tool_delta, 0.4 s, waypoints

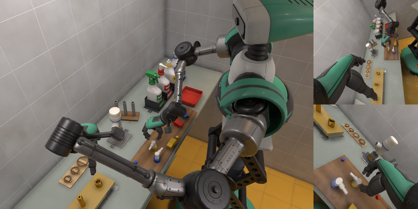R -31 902 760, -1 100 1, -97 -1 23, 31, tips 15 24 124, 24 70 125, 6 70 125, -10 41 66, -22 39 60. L -187 564 419, 0 100 0, 11 0 -99, 96, tips 15 12 123, 21 -106 124, 4 -106 125, -13 -107 122, -28 -104 102. Base. Camera 1823, -1 67 74, 100 2 0

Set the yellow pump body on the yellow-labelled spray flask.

R501499506500500501501t500499500i500500500m500500500r500500500l500500500 L500499500 B500500500
